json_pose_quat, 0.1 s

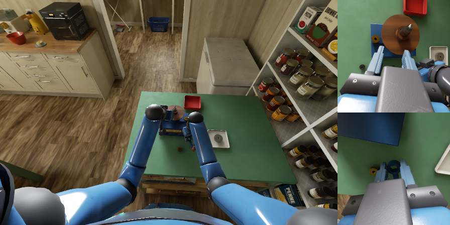R 530 -98 65, 5 2 -100, 35 -94 -1, 30. L 586 39 221, 57 -20 -80, -19 -98 12, 44. Base. Camera 105 4 864, 61 4 -79, 6 -100 0
{"right": {"position": [0.530, -0.098, 0.065], "rotation": [0.007, -0.984, -0.177, -0.026], "gripper": 0.030}, "left": {"position": [0.586, 0.039, 0.221], "rotation": [0.085, 0.945, -0.070, 0.308], "gripper": 0.044}, "base": [0.000, 0.000, 0.000]}

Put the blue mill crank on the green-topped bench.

{"right": {"position": [0.523, -0.103, 0.025], "rotation": [0.006, -0.991, -0.130, -0.026], "gripper": 0.017}, "left": {"position": [0.612, 0.015, 0.245], "rotation": [0.068, 0.912, -0.158, 0.373]}}
